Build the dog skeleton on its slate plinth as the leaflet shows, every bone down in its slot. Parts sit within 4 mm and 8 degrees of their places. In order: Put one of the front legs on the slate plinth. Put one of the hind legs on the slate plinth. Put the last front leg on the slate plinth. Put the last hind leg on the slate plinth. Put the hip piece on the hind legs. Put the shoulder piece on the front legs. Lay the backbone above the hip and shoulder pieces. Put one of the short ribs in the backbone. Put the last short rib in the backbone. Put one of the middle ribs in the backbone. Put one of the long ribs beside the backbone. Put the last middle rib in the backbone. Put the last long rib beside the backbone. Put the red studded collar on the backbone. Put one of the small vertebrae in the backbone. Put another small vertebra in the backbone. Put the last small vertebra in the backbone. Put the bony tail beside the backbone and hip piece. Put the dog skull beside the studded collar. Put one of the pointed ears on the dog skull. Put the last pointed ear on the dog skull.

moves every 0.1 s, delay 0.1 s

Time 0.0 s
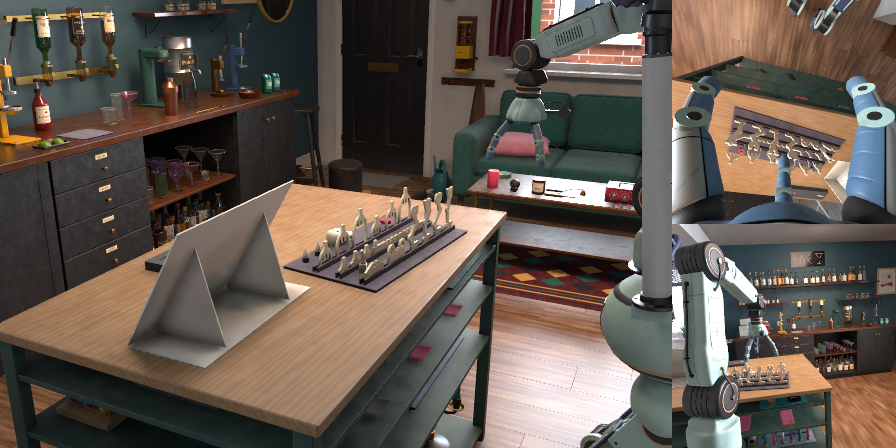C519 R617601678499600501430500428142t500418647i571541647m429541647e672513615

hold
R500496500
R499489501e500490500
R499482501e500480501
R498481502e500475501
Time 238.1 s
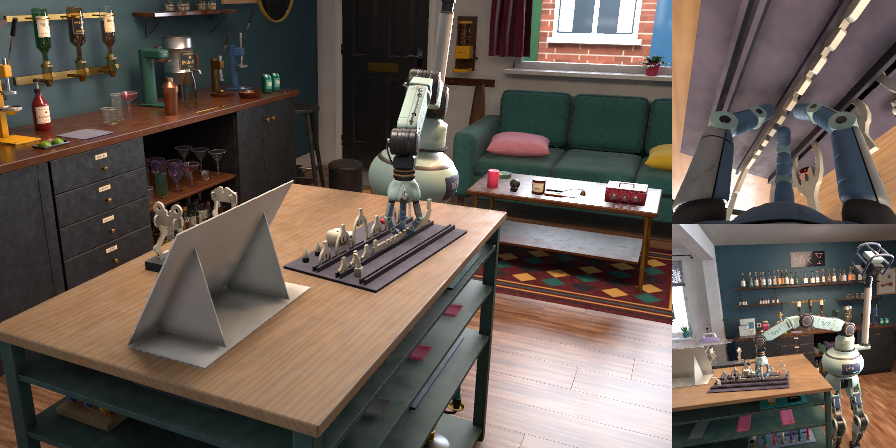C519 R547662712501600499418501557026t500479647i518511647m481510647e568573792

Rt500506500i496497500m505497500
hold
Rt500506500i496497500m505497500
Rt500506500i495497500m506497500
Rt500506500i495498500m506497500
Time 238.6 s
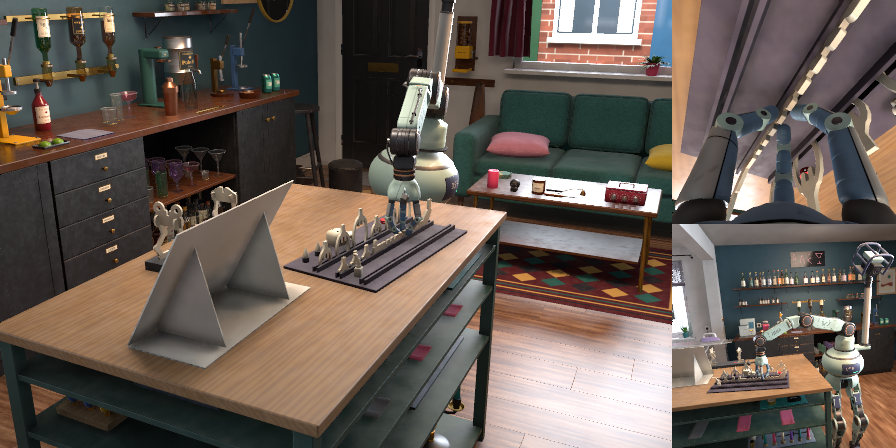C519 R547662712501600498418501557015t500485647i514508647m486508647e568573792

Rt500506500i495498500
Rt500500499i495497500m506496499
Ri497498500m502498499
Rt500513493i488492492m514491491
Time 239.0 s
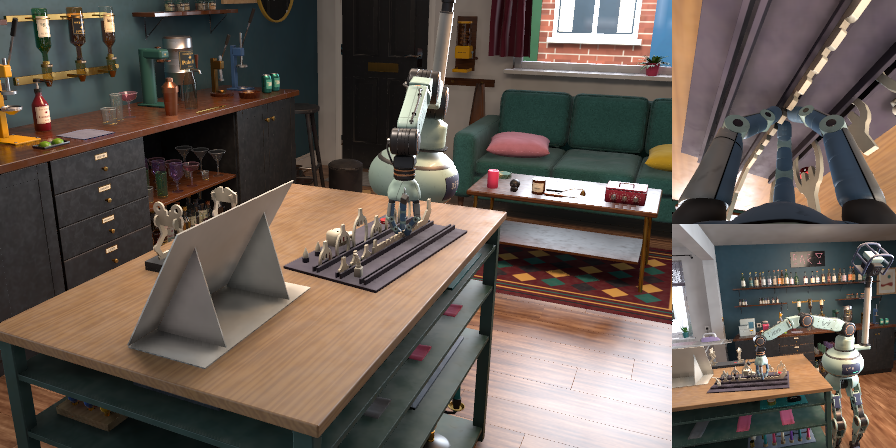C519 R547661712501600498418501557008t500487648i510507648m490506648e568573792

Rt500524487i478486482m524486481
Rt500530481i472482474m530481473
R500496500i474482476m527481475
R500491500i475482477
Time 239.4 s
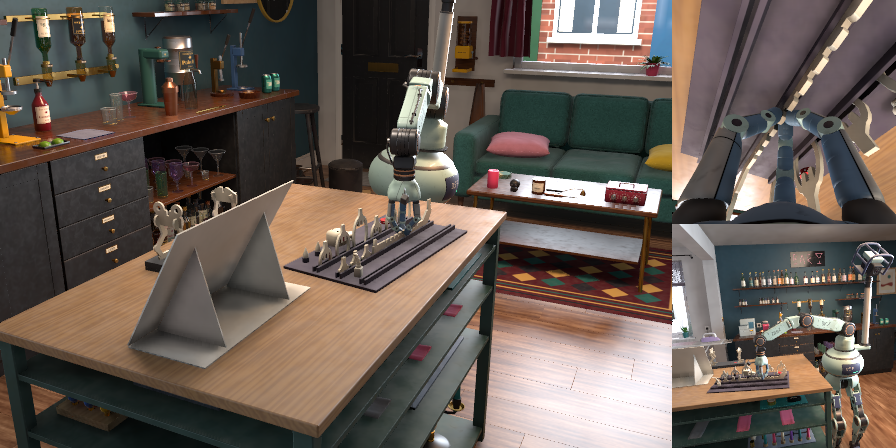C519 R547662711501600499418501557001t500490646i506506645m495506645e568573792

R499483500t500527482
R499475500i476481477m525480476
R499468497499500501500
R498464493497500501500
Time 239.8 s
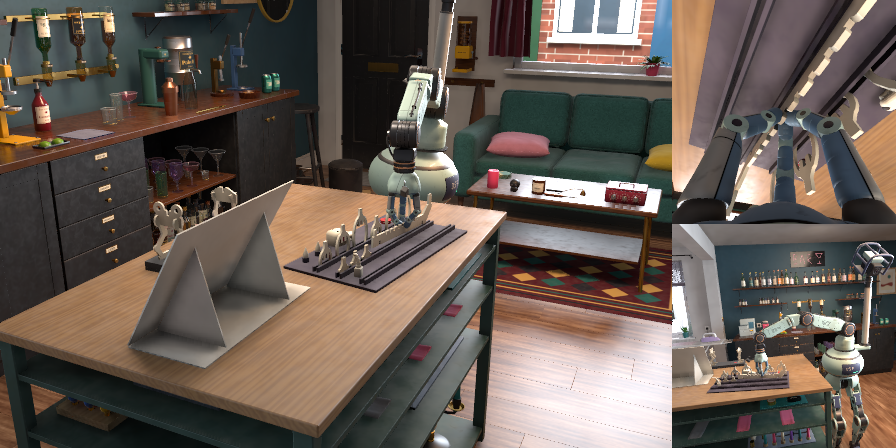C519 R546653711500600498418501557001t500490646i505506645m495506645e568568794

R497459488494500502500
R495458487493501502500i474483476m528481474
R493464496494502501500
R491472509497504500500
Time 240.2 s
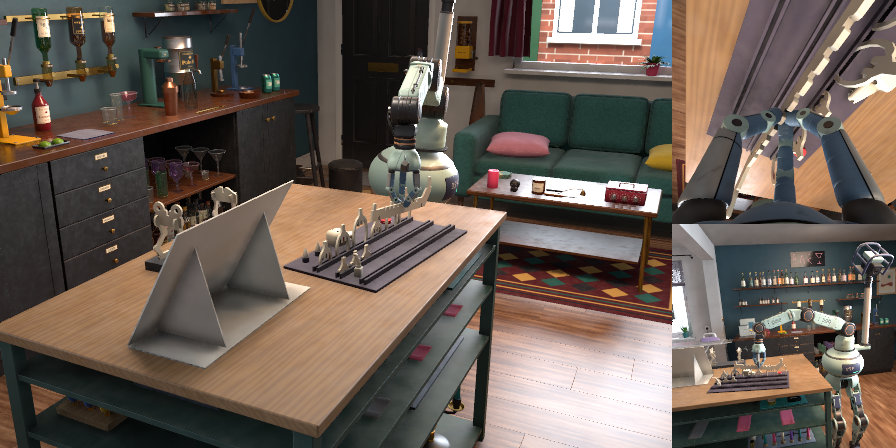C519 R545638707498600491418504557001t500490646i505506645m495506645e569563796

R489483527502507499500
R487493540506509498500
R486499548509510498500
R485500550509511497500
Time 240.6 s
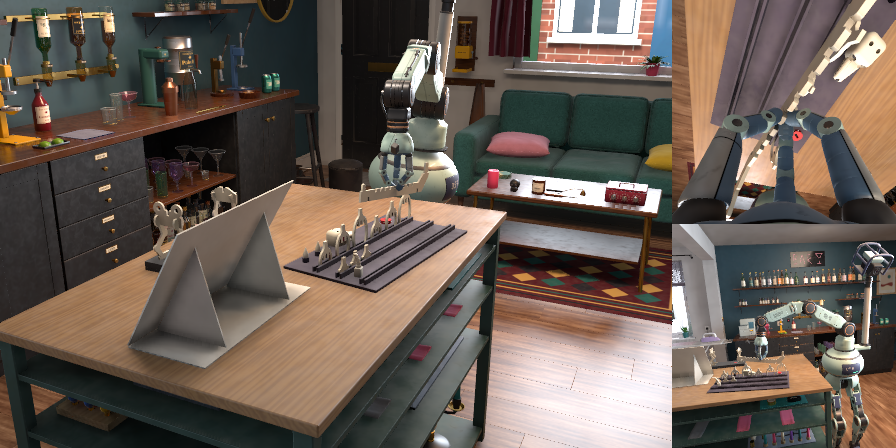C519 R540630717498600492424504565001t500490646i505506645m495506645e568550803

R485500551509511497500
R485500552509511497500
R484499551509512498500
R482498550508513498500
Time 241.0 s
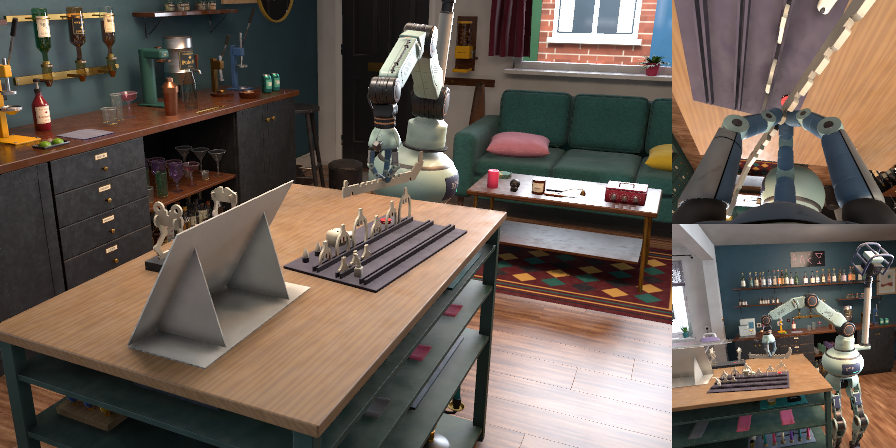C519 R533630742503600506437498578001t500490646i505506645m495506645e565537814

R480496551506515498500
R480494551505516499500
R479493551505516499500
R478492549504516499500
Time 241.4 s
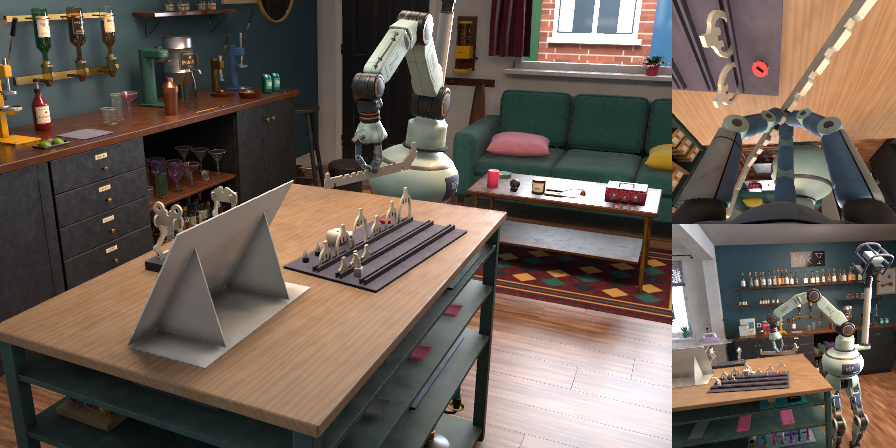C519 R526629762507599512453493588001t500490646i505506645m495506645e562530822

R476491546503516500500
R474488545502517501500
R472485542501518502500
R471484540500518503500
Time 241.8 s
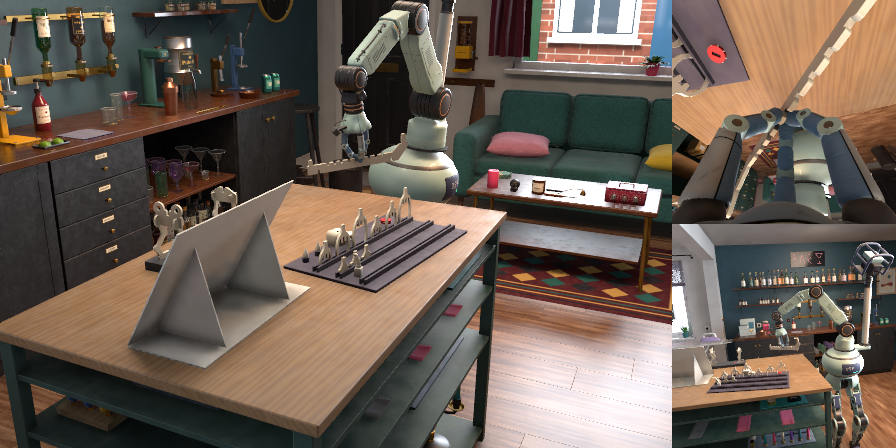C519 R515624784511599513480490597001t500490646i505506645m495506645e559521835

R470483539499518503500
R469483538498518503500
R468483537498518504500
R467484535498517504500
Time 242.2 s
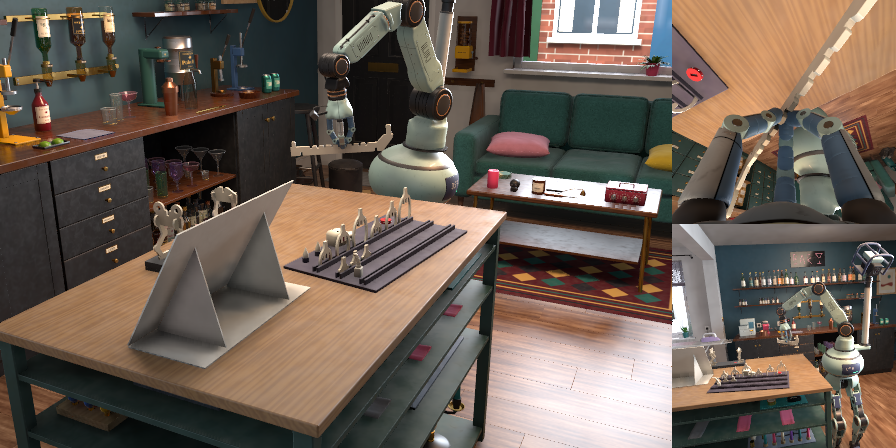C519 R501617801509599507507492599001t500490646i505506645m495506645e557517846

R467484535498517504500
R466484534498517505500
R469486531498516505500
R473488527498514504500
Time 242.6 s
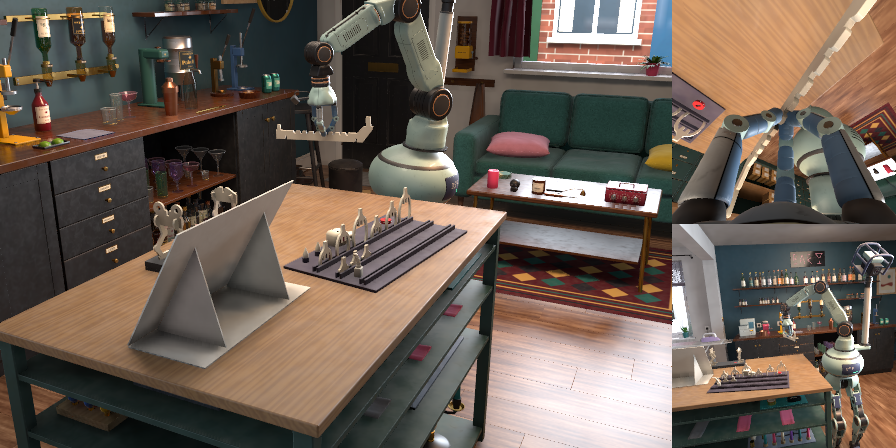C519 R489611814505600502530497595001t500490646i505506645m495506645e555515853

R481491519498510503500
R489494511499505502500
R495497504500502501500
hold
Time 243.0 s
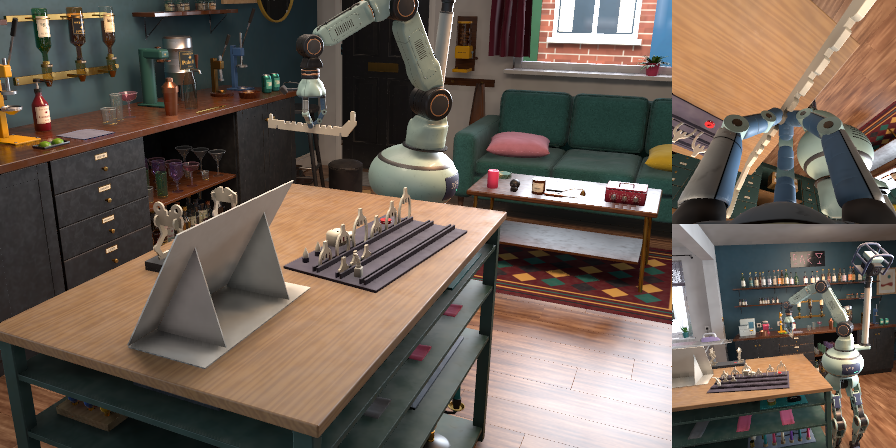C519 R480606823500600498545501589001t500490646i505506645m495506645e553514858

R500501500
hold
hold
hold
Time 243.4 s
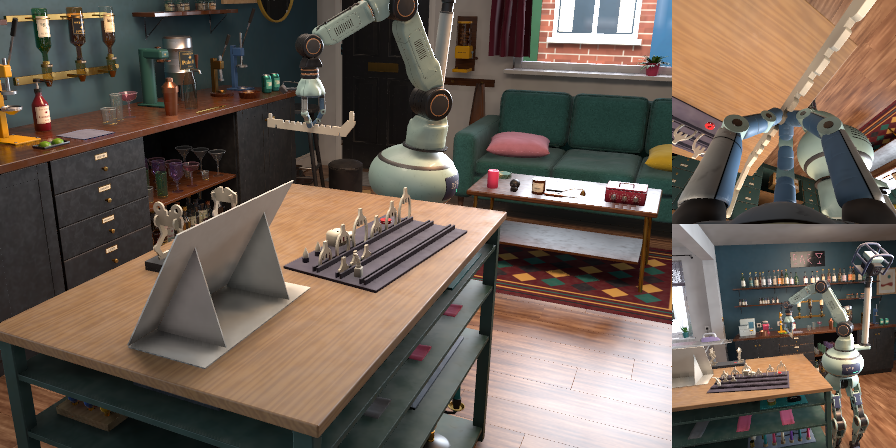C519 R479607823500600499545501589001t500490646i505506645m495506645e553514858

B498500500
B491500500
B482501500
B473501500
B465502499
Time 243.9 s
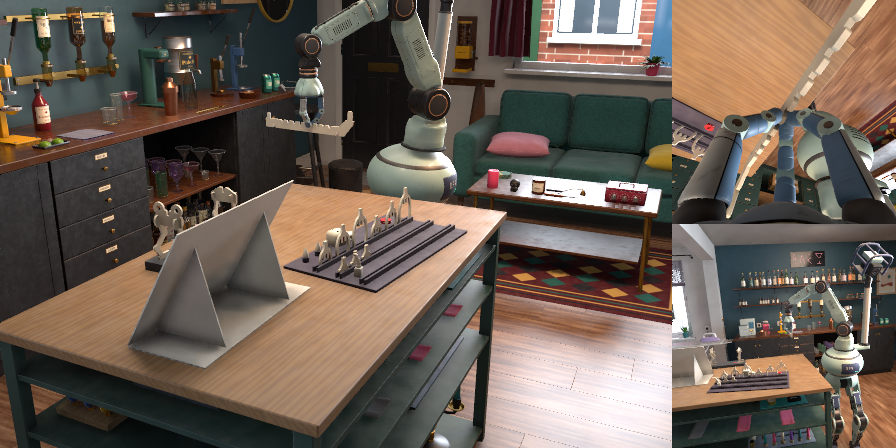C519 R476606826500600499545501589001t500490646i505506645m495506645e547514861

B457502499
B449502499
B443502500
R498500501 B439502500
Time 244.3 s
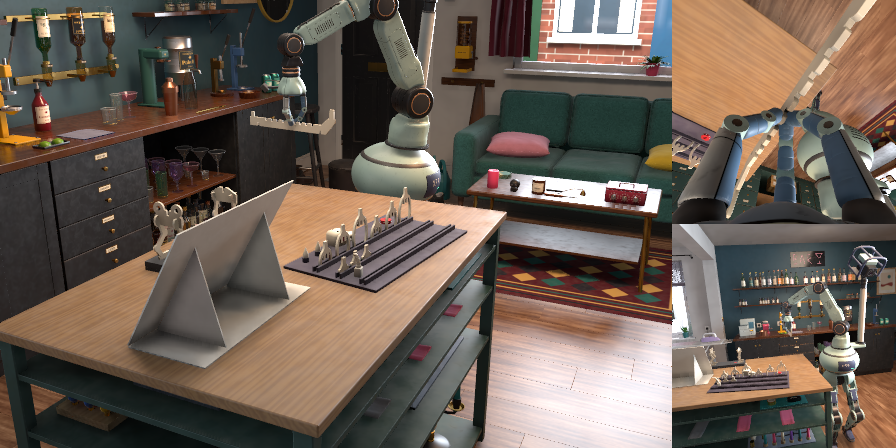C519 R458606836500600499545501589001t500490646i505506645m495506645e529514871

B435503499
B432503499
B431503499
B430503499
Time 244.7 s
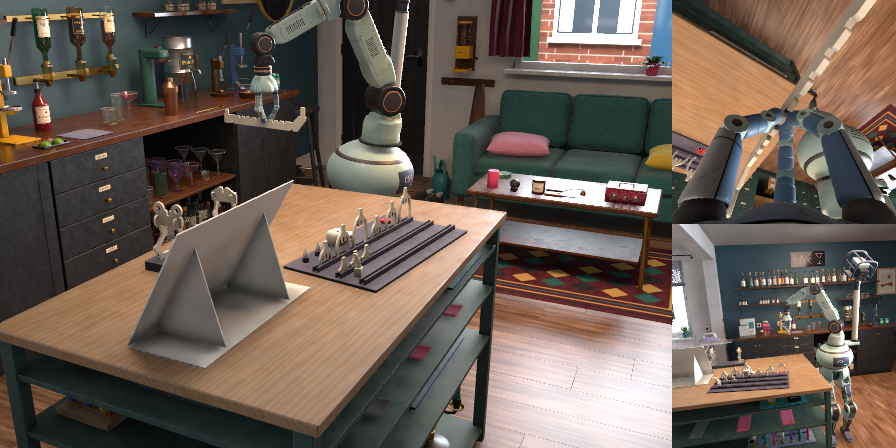C519 R436606848500600499545501589001t500490646i505506645m495506645e510514882

B431503499
B434502499
B436502499
B441502500
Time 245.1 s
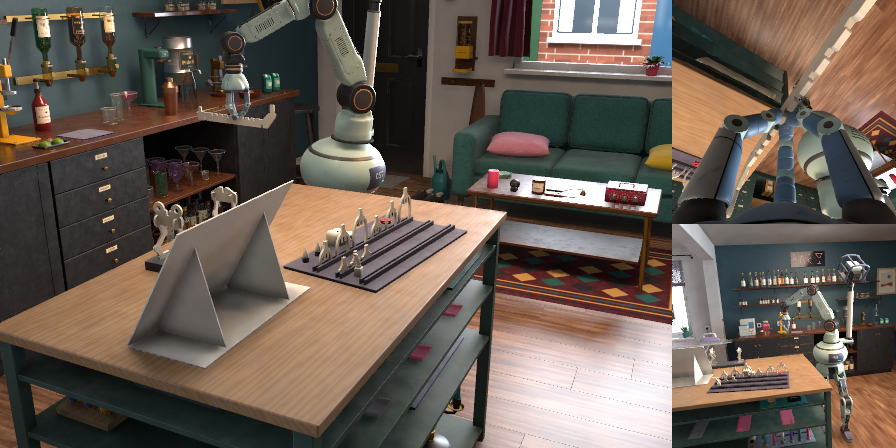C519 R410606863500600499546501589001t500490646i505506645m495506645e484514896

B447502500
B455502499
B462502499
B470502500
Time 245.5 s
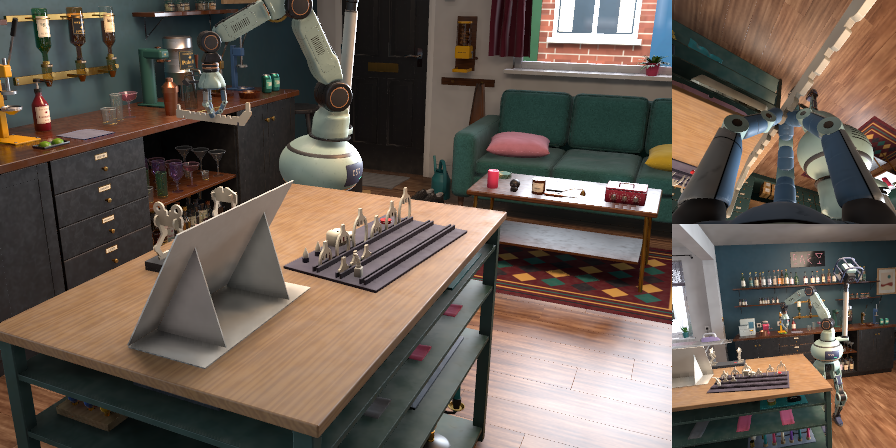C519 R387607876501600499546501589001t500490646i505506645m495506645e460514910

B478501500
B488500500
B495500501
B498500505
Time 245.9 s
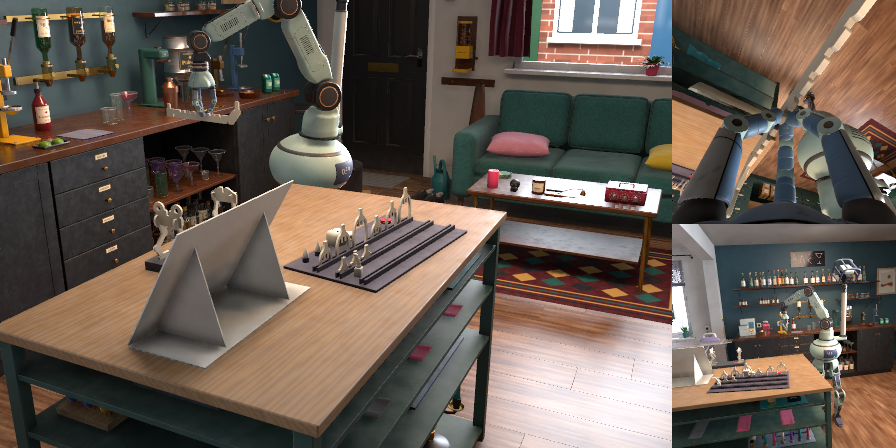C519 R380607880501600498546501589001t500490646i505506645m495506645e455514913

B495500511
B491500518
B487500525
B484500532
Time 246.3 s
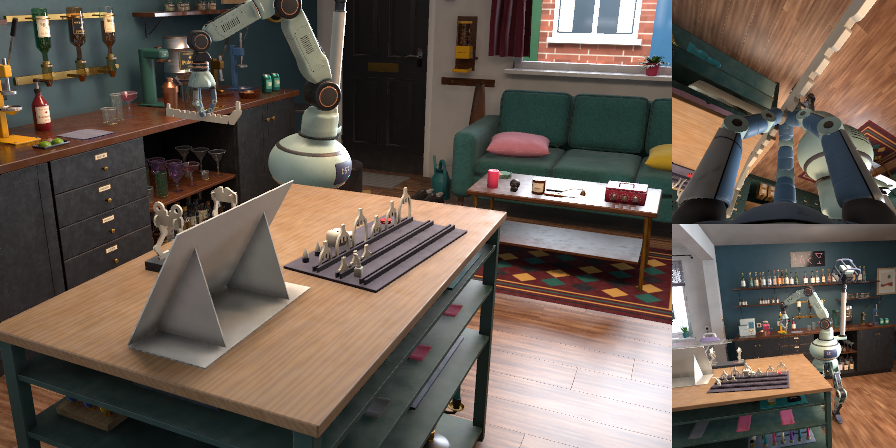C519 R380606876500600499542501591001t500490646i505506645m495506645e453514913

B481500539
B478500545
B475499550
B472499555
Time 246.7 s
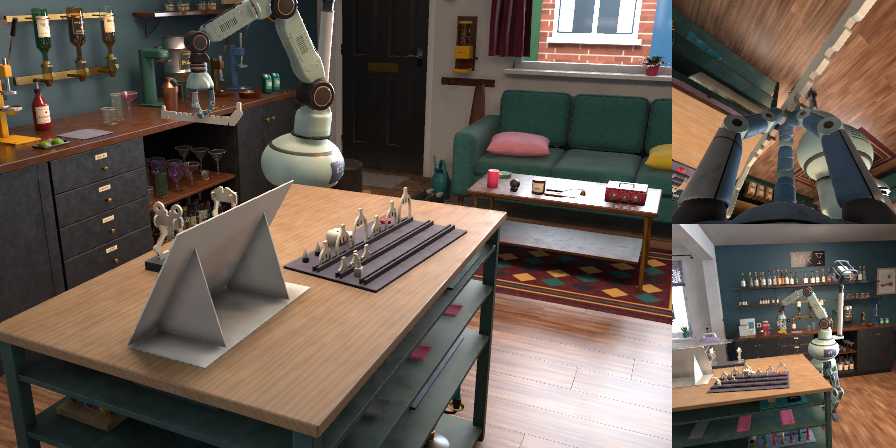C519 R381606867500600499531501595001t500490646i505506645m495506645e448514912

B470499561
B468499566
B466499570
B465498572
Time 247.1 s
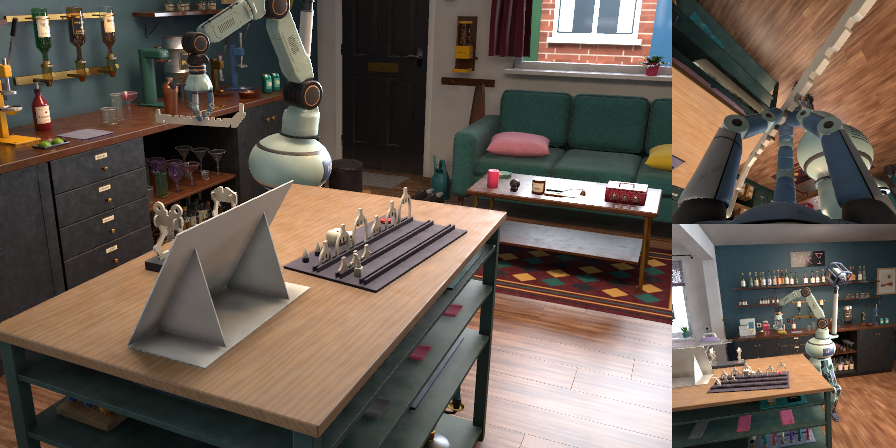C519 R383606853501600499512501599001t500490646i505506645m495506645e440514909

B463498576
B461498579
B460498582
B459498584
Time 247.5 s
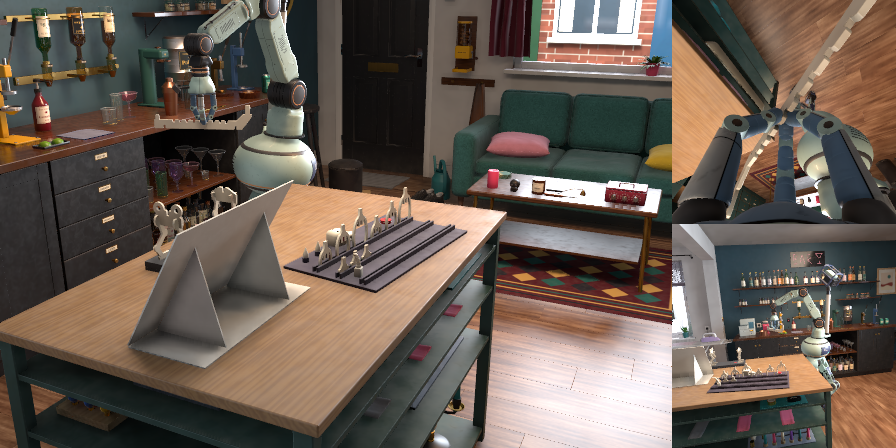C519 R390606836501600499489501599001t500490646i505506645m495506645e432514904

B459498584
B459497585
B458497585
B458498584
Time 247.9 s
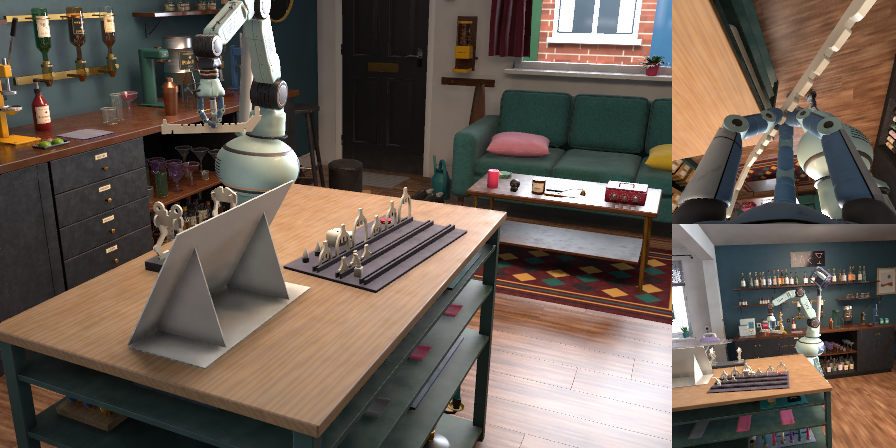C519 R400606822501600499467501594001t500490646i505506645m495506645e427514898

B459498584
B461498581
B462498578
B463498577
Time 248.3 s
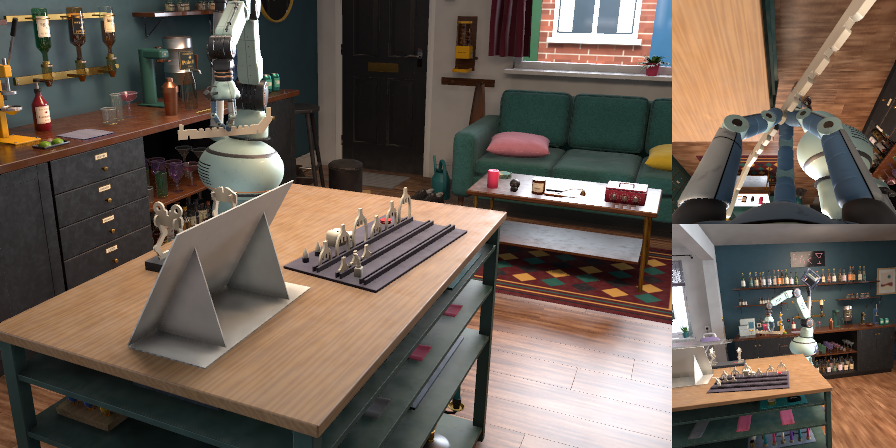C519 R414606808501600500445501583001t500490646i505506645m495506645e421514890

B465498573
B466498570
B468499565
B471499559
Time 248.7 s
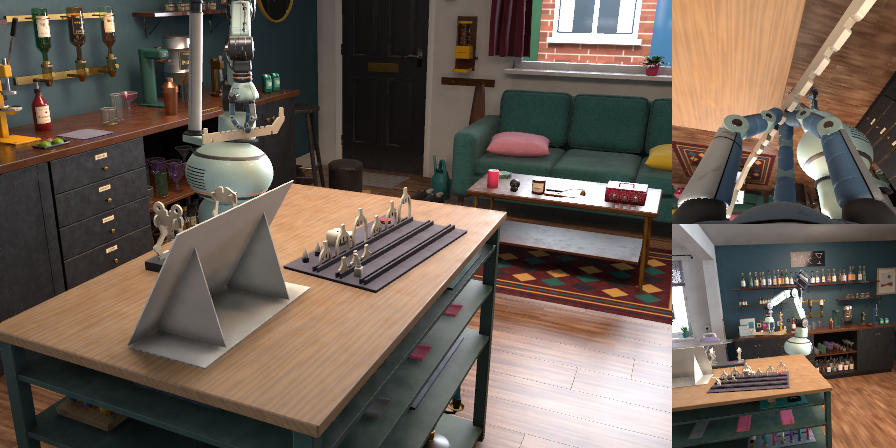C519 R432606799501600500426501567001t500490646i505506645m495506645e418514879

B473499554
B476500549
B479500543
B481500538
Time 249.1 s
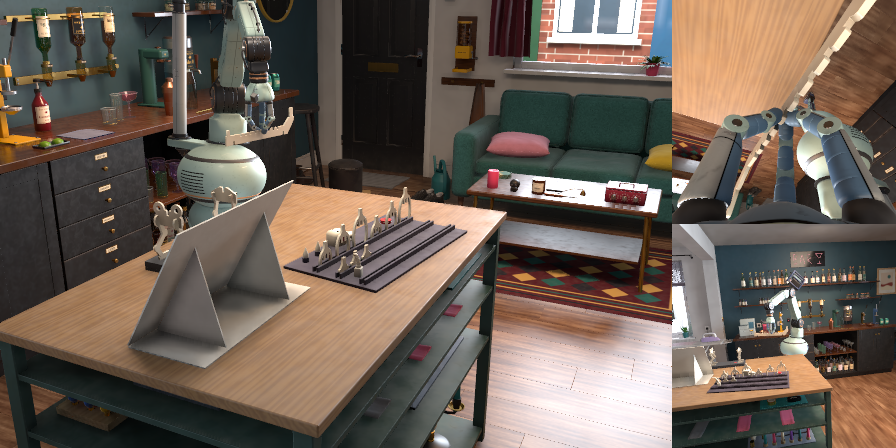C519 R443607796501600500416501554001t500490646i505506645m495506645e418514873

B485500531
B488500525
B491500518
B495500511
